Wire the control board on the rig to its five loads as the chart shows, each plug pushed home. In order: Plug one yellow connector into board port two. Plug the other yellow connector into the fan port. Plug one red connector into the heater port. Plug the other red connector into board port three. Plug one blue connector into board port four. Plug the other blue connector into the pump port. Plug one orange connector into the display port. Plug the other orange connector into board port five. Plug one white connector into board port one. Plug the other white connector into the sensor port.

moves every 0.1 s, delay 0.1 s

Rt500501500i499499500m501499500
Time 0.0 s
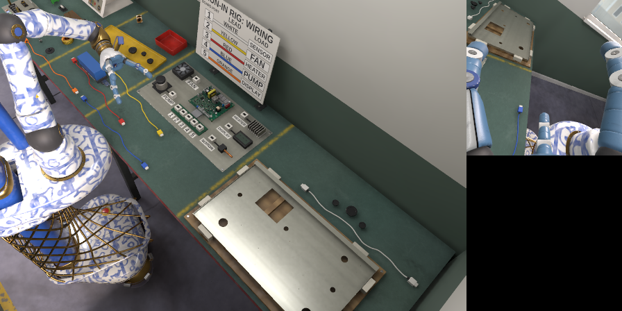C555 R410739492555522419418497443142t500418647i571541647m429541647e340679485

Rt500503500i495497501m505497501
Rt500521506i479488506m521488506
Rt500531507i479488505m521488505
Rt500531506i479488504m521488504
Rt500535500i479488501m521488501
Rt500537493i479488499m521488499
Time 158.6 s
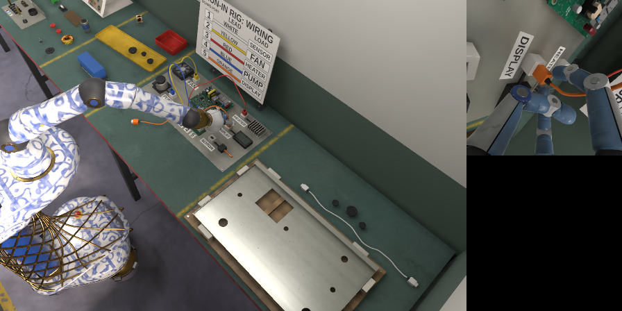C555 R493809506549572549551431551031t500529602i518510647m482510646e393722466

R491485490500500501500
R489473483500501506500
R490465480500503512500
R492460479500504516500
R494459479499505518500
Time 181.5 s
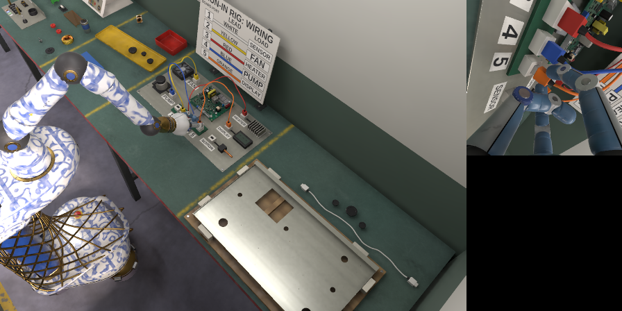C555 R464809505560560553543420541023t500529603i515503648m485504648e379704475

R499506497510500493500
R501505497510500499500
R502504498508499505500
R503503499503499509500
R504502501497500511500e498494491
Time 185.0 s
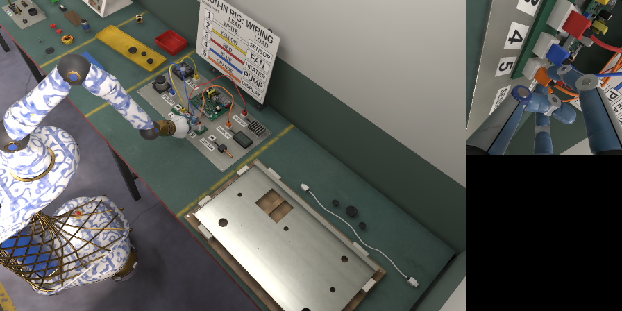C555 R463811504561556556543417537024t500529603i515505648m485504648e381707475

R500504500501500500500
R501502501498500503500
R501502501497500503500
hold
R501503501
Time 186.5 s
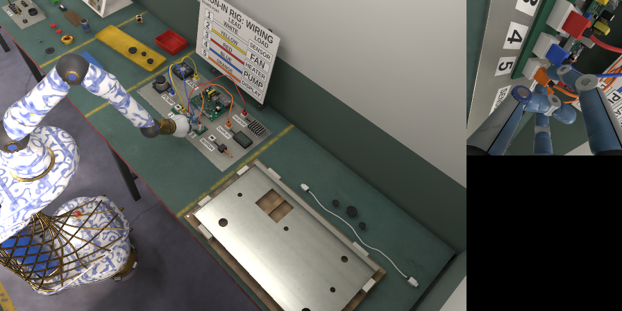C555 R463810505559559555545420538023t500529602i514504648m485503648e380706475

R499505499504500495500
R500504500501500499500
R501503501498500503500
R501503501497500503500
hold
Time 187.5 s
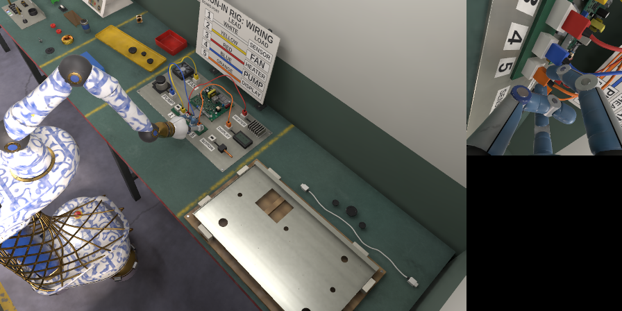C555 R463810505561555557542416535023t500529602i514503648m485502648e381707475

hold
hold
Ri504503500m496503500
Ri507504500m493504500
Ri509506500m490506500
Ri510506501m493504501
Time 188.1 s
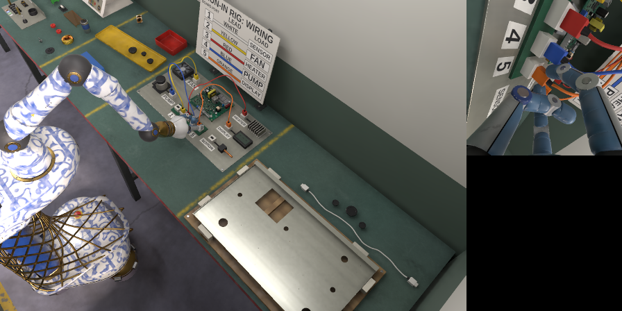C555 R463810505561555557542416535025t500529602i515502647m483502647e381707475

Rt500500499m500500501
Ri505501502m504498500
Ri501497503m505497500
Ri495493501
Ri494491500
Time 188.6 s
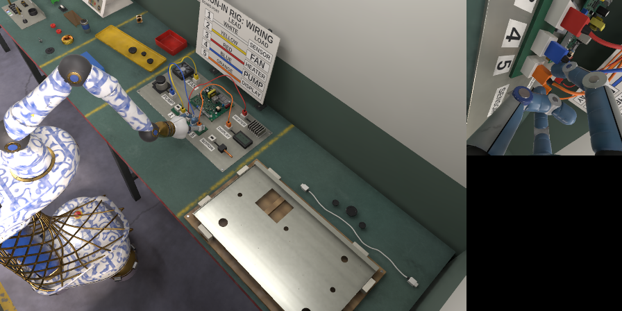C555 R464810504561555557542416535031t500529602i520506648m480504648e381707475

Rt500500501i493489499
Ri495492498
Ri498494498
R499500499i503499498
R494496494i509504499
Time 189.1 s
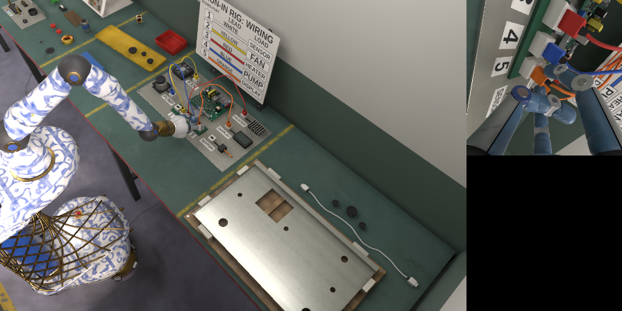C555 R463810505561555557542416535025t500529602i514500649m481503648e381707475

R488490489500500501500i509505499
R484482485502501505500i507507499m501501500
R484477484505503511500i499505499m501503499
R486474486507504515500i496504500m502505499
R489473489507504517500i495503500
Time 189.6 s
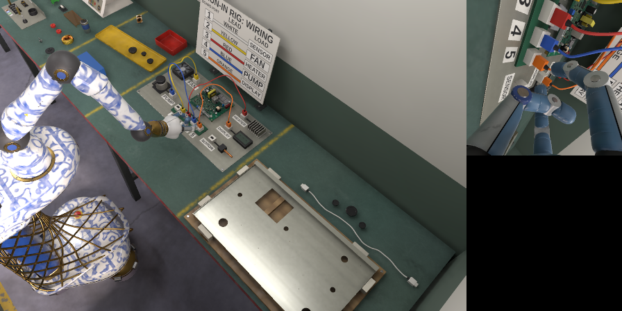C555 R457802498557558558551420530030t500529603i521507647m482505647e376699470

R491472491507504518500m501503500
R493472493507505518500m500502500
R493472496506505518500
R493472500505505518500
R492475507504505518500
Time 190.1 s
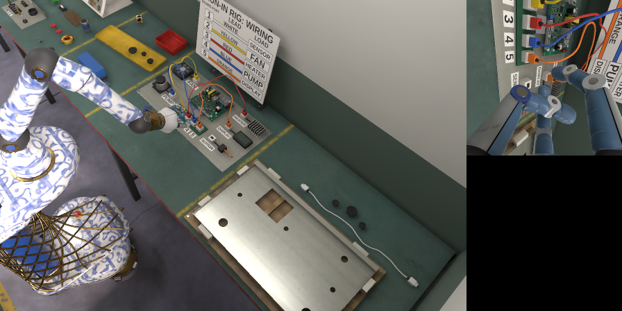C555 R452788495543567561576437516029t500529603i517509647m483509647e367689462

R493480513504505517500
R495488513503504513500
R497494510501503508500
hold
R499499502500500501500
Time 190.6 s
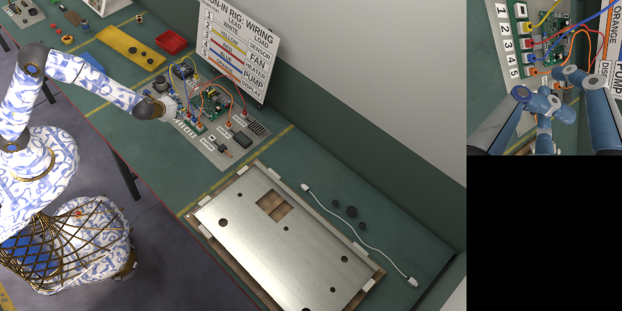C555 R448781500532573561589455507029t500529603i517509647m483509647e363686464

hold
hold
hold
B500498500
B501494500
B501489500
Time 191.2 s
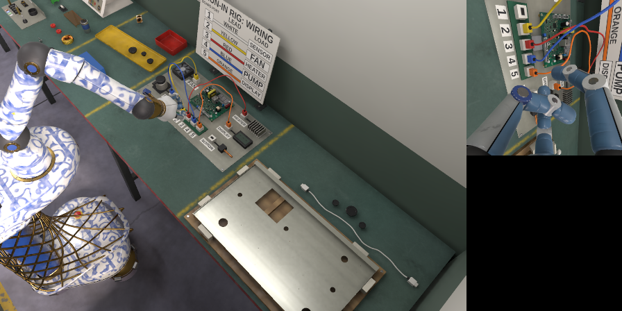C555 R448781500531573561589456507029t500529603i517509647m483509647e363686464

R501500500 B501485500
B501480500
B502476500
B503471501
B503467501
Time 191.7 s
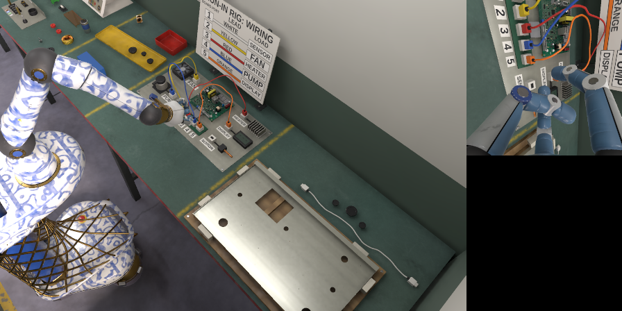C555 R455780494531573561589456507029t500529603i517509647m483509647e369686458

B503463500
B503459500
B504456501
B504452501
B504449500
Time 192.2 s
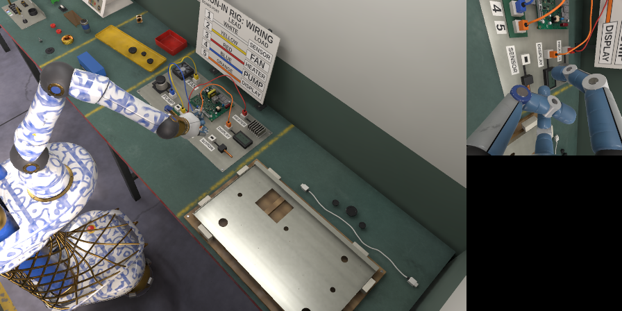C555 R471781479531573561589456507029t500529603i517509647m483509647e384686445

B504446500
B505444501
B505442501
B505439500
B505437500
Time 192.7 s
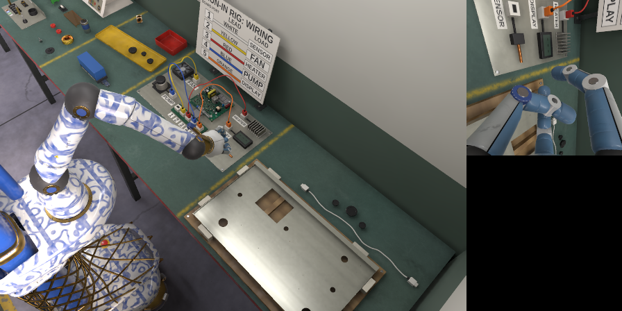C555 R493781460531573561589456507029t500529603i517509647m483509647e405686426

B505436501
B505436501
B506435501
B506434501
B505434500
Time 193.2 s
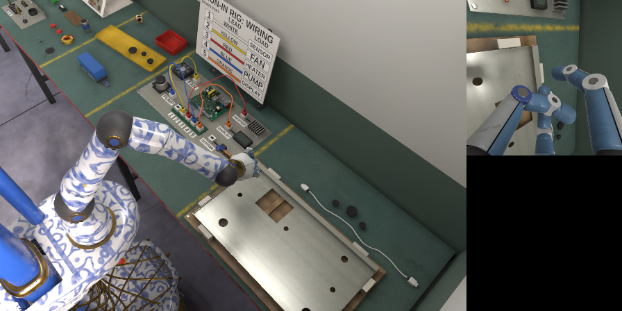C555 R517780437531573561589456507029t500529603i517509647m483509647e430686403

B505434500
B506435501
B506435501
B505438500
B505439501
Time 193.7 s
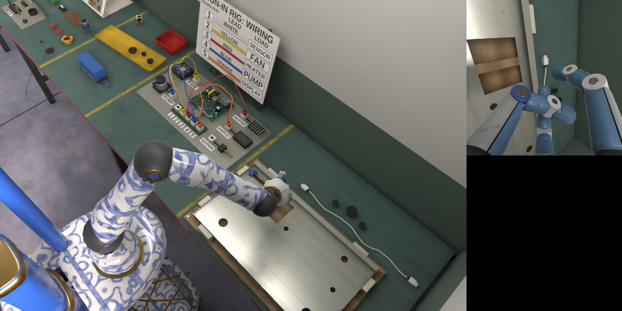C555 R543781414531573561589456508029t500529603i517509647m483509647e455686380

B505441501
B505442501
B504446500
B504449500
B504451500
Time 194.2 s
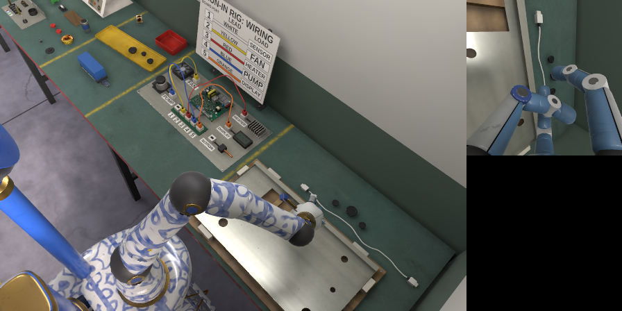C555 R565781394531573561589456508029t500529603i517509647m483509647e478686359

B504454501
B503458501
B503462500
B503466500
B503470500
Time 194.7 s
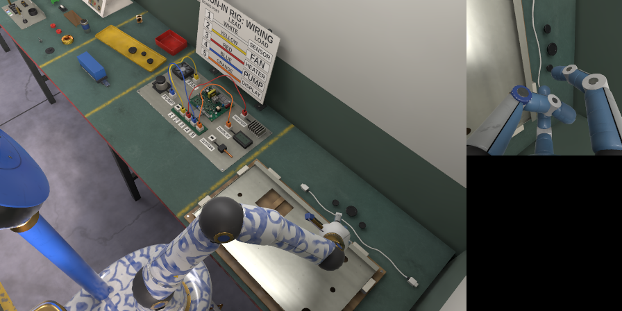C555 R581780379531573561589456508029t500529603i517509647m483509647e495686343

B502474500
B502478501
B501483501
B501488500
B501492500
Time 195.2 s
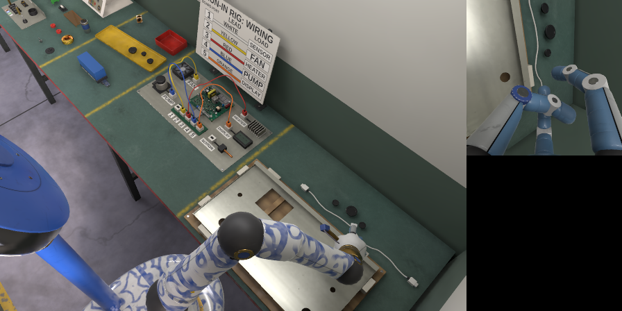C555 R590781371530573562589456508029t500529603i517509647m483509647e505686335

hold
hold
hold
hold
hold
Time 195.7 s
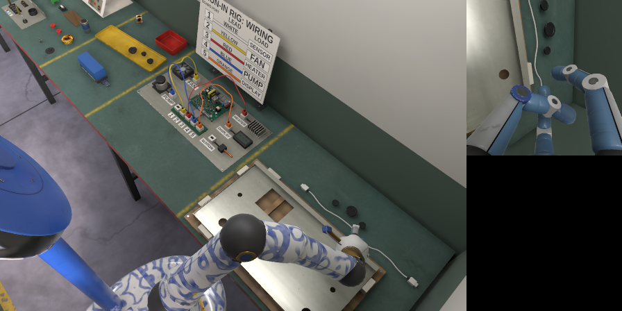C555 R591781370531573561589456508029t500529603i517509647m483509647e506686333

hold
hold
hold
R498499505500501503500
R495498511501503507500
R493498519502505512500
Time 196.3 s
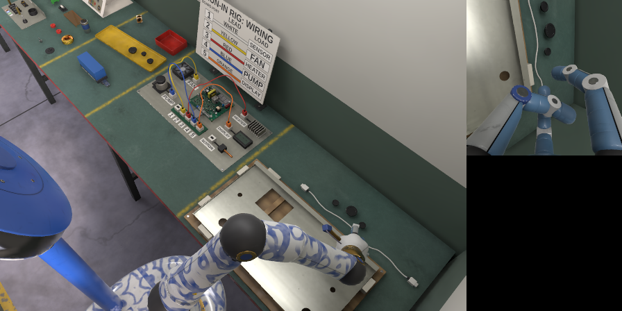C555 R591780372529573561591458507029t500529603i517509647m483509647e506686334

R492499526502506515500
R492501529501507517500
R492502529501508518500
R492502529501508518500
R492502529500508517500
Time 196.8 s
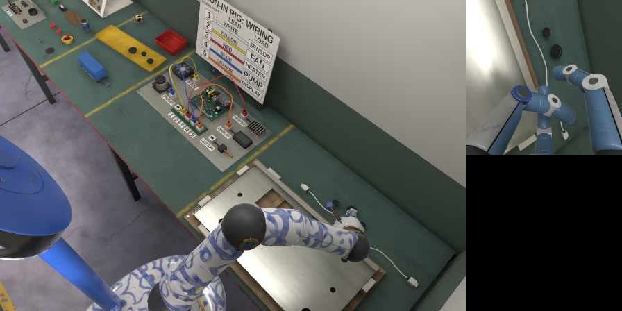C555 R586781385515578560599486494029t500529603i517509647m483509647e507689340

R493502530500508517500
R493502529499508517500
R493502529499508517500
R493502530499508517500
R493502529498509517500
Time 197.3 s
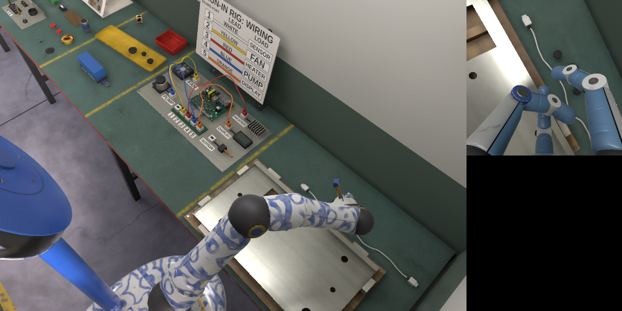C555 R581782401498582558597516480029t500529603i517509647m483509647e510695349

R494503529497509517500
R494504528497508517500
R495506528497508517500
R495509527496508517500
R494512526495508516500
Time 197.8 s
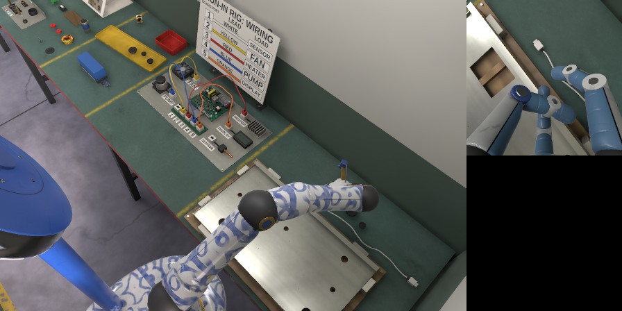C555 R578784416481582554583543464029t500529603i517509647m483509647e515705357

R493515524494508516500
R493518521494509516500
R493521517494509515500
R493525514494508514500
R491530513495506511500
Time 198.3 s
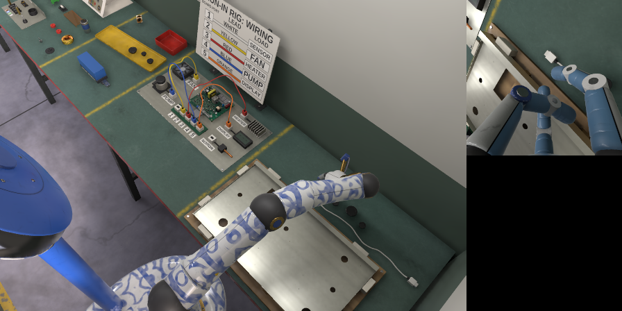C555 R574794426465581548561558447029t500529603i517509647m483509647e522721364

R490534513496504508500
R491528510
R494519507500501501500
R497509503
hold
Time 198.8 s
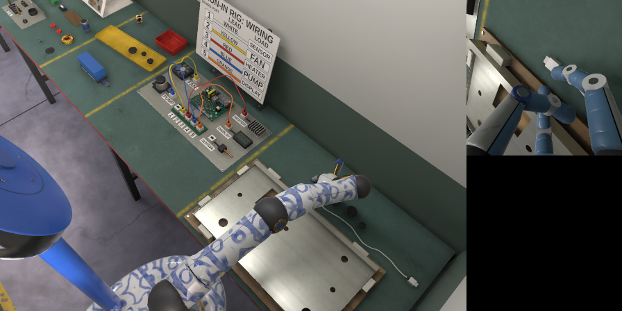C555 R569807432459579546552561441029t500529603i517509647m483509647e525733368

hold
hold
hold
Ri501501500m499501500
hold
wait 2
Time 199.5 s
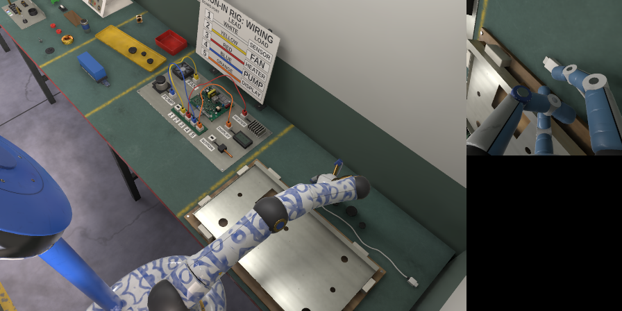C555 R569807431460579546552561441031t500529603i518510647m482510647e525733368

hold
hold
hold
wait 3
R501510505501499501500
R500519509502499502500
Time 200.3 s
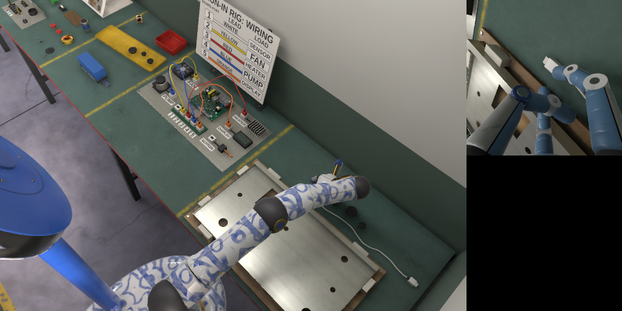C555 R569808432460579546552561441031t500529603i518510647m482510647e525733368

R499521509501499502500
R497515507
R497509504
R498505502
R499502501
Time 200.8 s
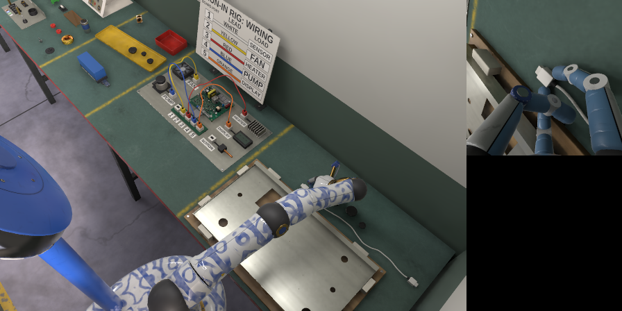C555 R568816435457578546552563442031t500529603i518510647m482510647e527743368

hold
hold
Rm499500499
Ri492496500m508495500
Ri489494498m511494498
Ri488493498m511494498
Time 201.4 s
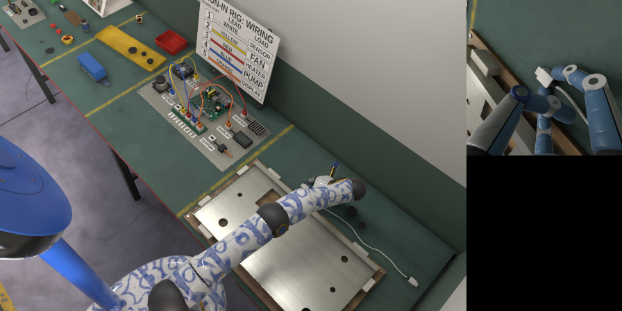C555 R568816435457578547552563442028t500529603i516509647m484509647e527743369

Ri487494496m514494496
Ri485495495m515495495
Ri485497495m516497495
hold
hold
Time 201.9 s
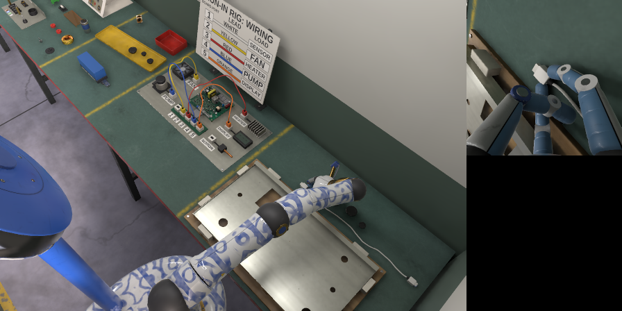C555 R568816435457578547552563442024t500529603i515505649m485504649e527743369

hold
hold
hold
Ri492499497m509499496
Ri484495492m515496492
hold
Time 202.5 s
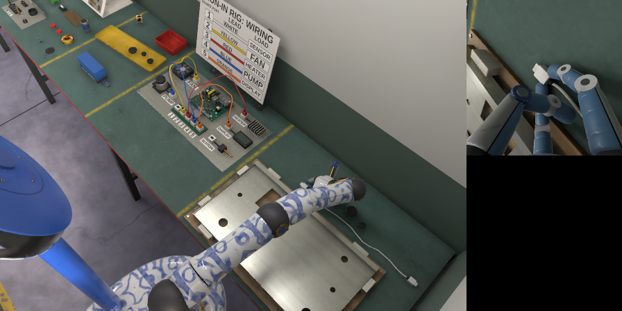C555 R568816435457578547552563442024t500529603i516505649m485504649e527743369

Ri484496492
Rm514498494
Ri485499494
hold
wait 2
Ri483497492m517497492
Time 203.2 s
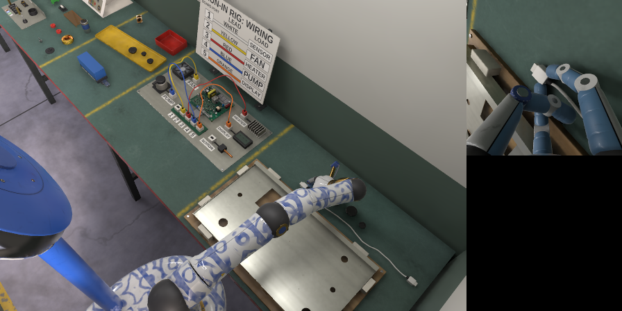C555 R568816435457578547552563442023t500529603i515503648m485502648e527743369

Ri483496491m517497491
hold
Ri483497492
Ri483498492
Rm516498493
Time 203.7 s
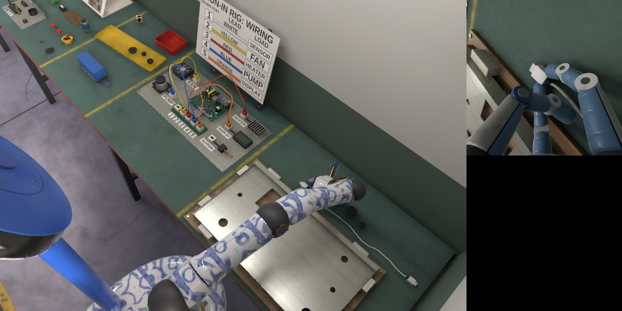C555 R568816435457578547552563442023t500529603i515501647m486501647e527743369

hold
hold
hold
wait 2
R500490500
R500479500501500499500
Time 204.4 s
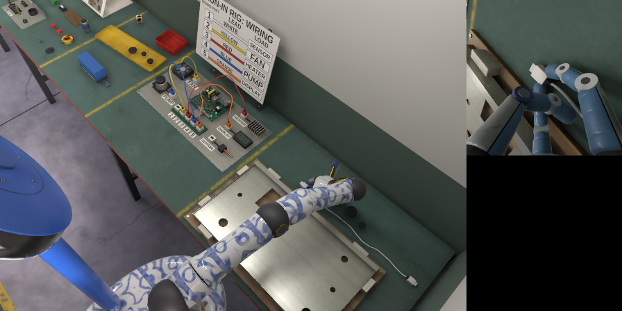C555 R568816435457578547552563442023t500529603i515501647m486501647e527743369

R501465498502498496500e492473502
R503455495504496493500
R505453491505494489500
R507455488506492486500
R508458486507492484500
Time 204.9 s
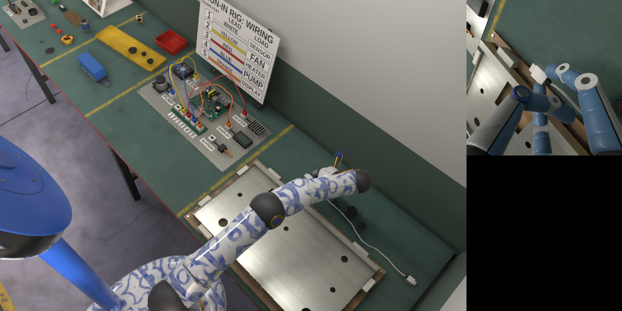C555 R570796433465579549563559450023t500529603i515501647m486501647e522727368

R510458485506492484500
R511459484505492484500
R511460483505491484500
R512461482504491484500
R512461481504492484500
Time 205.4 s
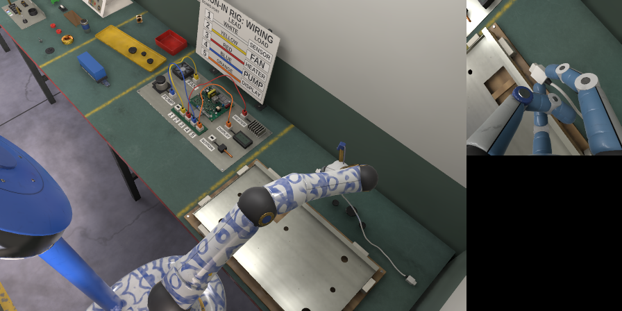C555 R576777426479581554583544466023t500529603i515501647m486501647e515708361

R513462481504492483500e487478488
R513463480503492483500
R514464479502492483500
R515465478501492483500
R516466477501492483500
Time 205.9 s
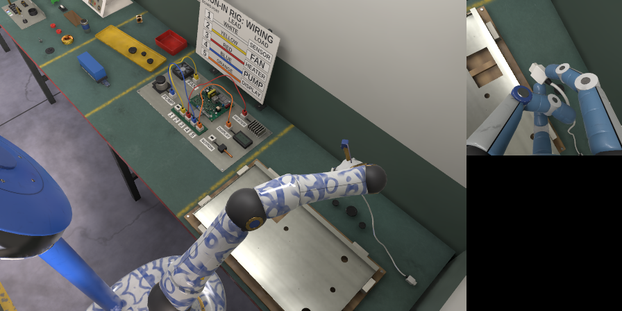C555 R584755414498582558597515483023t500529603i515501647m486501647e509696354

R515466478500492483500
R515465478500492483500
R514464478500493482500
R513463479499493482500
R512463480498493483500
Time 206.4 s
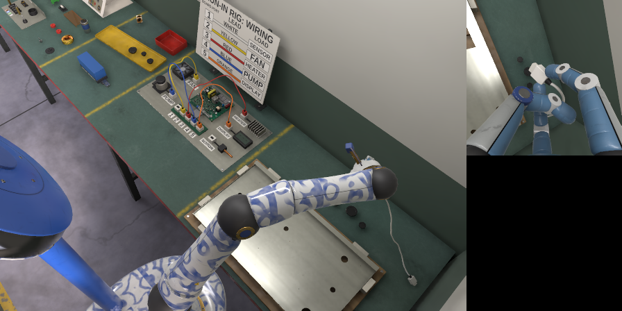C555 R592737403515579559599483497023t500529603i515501647m485501647e504689346

R512463481498493483500
R511463481497493482500
R509461480497493482500
R506461480496493483500
R501463479496493483500
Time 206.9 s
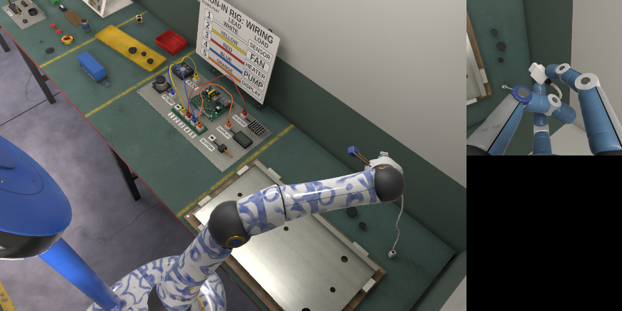C555 R598717392532574559588454511023t500529603i515501647m485500647e500684340

R495464477495494483500
R486469474495494483500
R478475473494494483500
R470482474493494483500
R464487475493494483500
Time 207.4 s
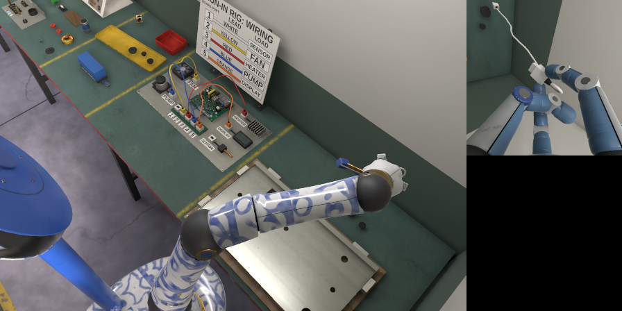C555 R593700379548567557567430525023t500529603i515501647m485500647e487677331

R462493476492495484500
R461497476492495485500
R459501476493496489500
R456503475495498493500
R457504476e459507465
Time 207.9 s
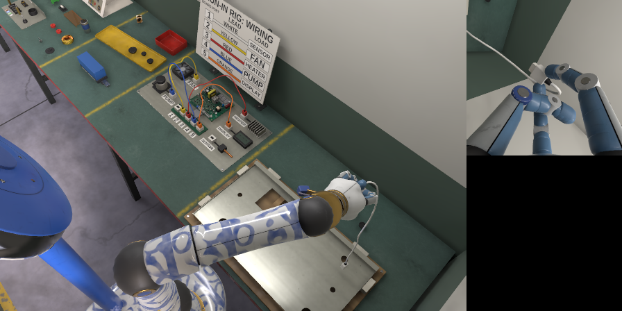C555 R572698366560559554544419539023t500529603i515501647m485500647e459671312

R461506478499500500500e464509470
R468506482
R474504486
R482503491
R490502494
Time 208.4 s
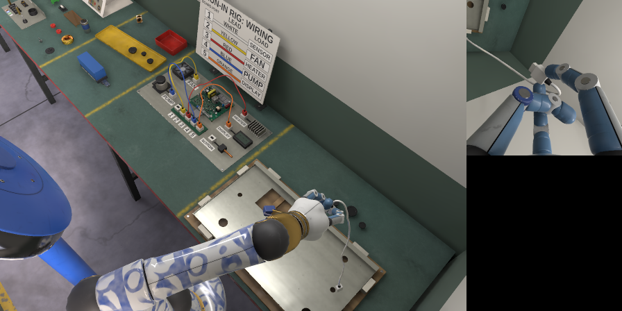C555 R555700357561558553542419540023t500529603i515501647m485500647e440676298

R496501497
hold
hold
hold
hold
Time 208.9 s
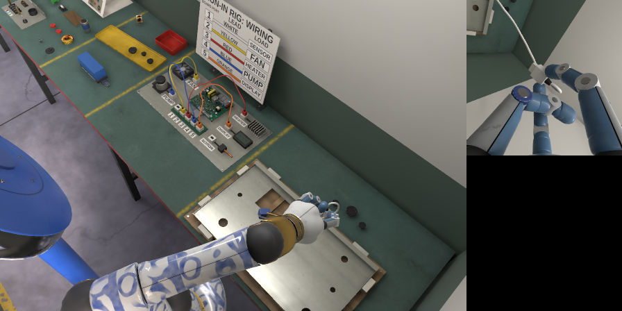C555 R553701355561559553543419540023t500529603i515501647m485500647e438677297

hold
hold
hold
hold
hold
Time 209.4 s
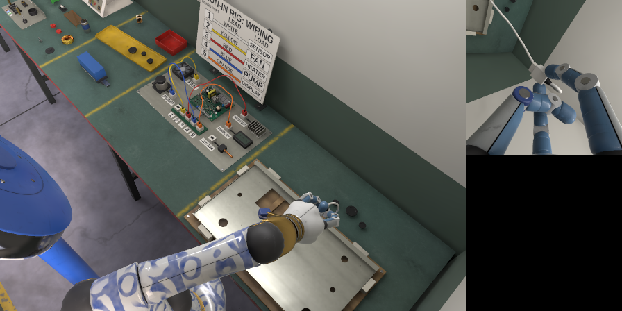C555 R553701355561559553543419540023t500529603i515501647m485500647e438677297

hold
hold
hold
hold
hold
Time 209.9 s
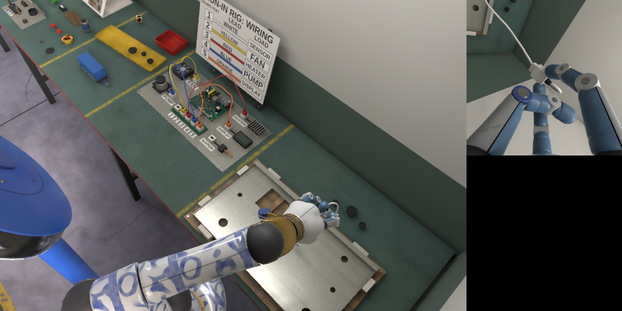C555 R553701355561559553543419540023t500529603i515501647m485500647e438677297

hold
hold
hold
hold
hold
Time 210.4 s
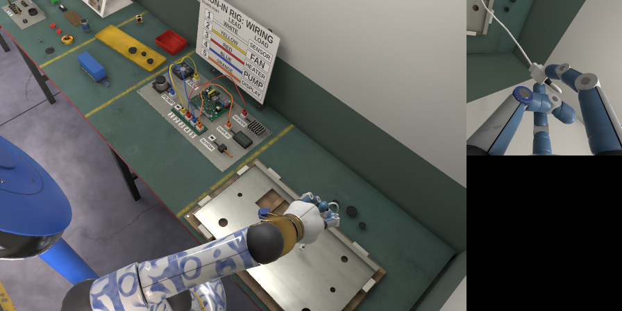C555 R553701356561559553543419540023t500529603i515501647m485500647e438677297

hold
hold
hold
hold
hold
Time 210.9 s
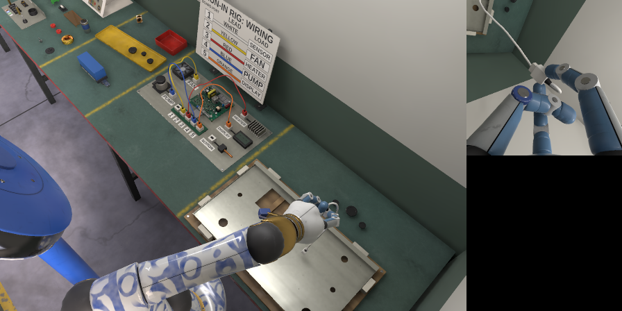C555 R553701356561559553543419540023t500529603i515501647m485500647e438677297

hold
hold
hold
hold
hold
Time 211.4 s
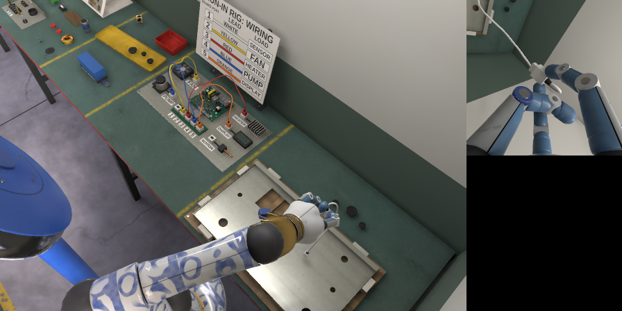C555 R553701355561559553543419540023t500529603i515501647m485500647e438677297

hold
hold
hold
hold
hold
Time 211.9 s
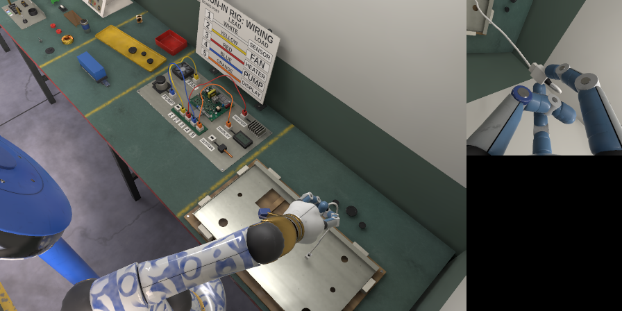C555 R553701355561559553543419540023t500529603i515501647m485500647e438677297

hold
hold
hold
hold
B500503500
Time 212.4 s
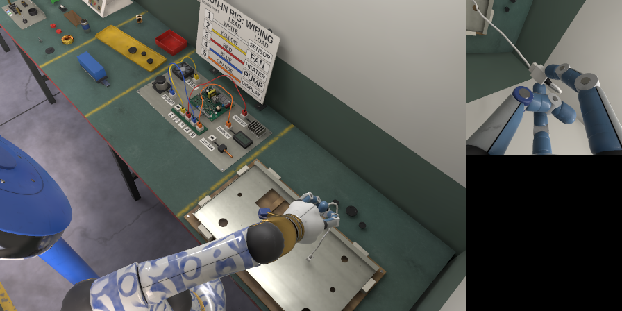C555 R553701355561559553543419540023t500529603i515501647m485500647e438677297

B499507500
B499511500
B498515500
B498520500
B498524500
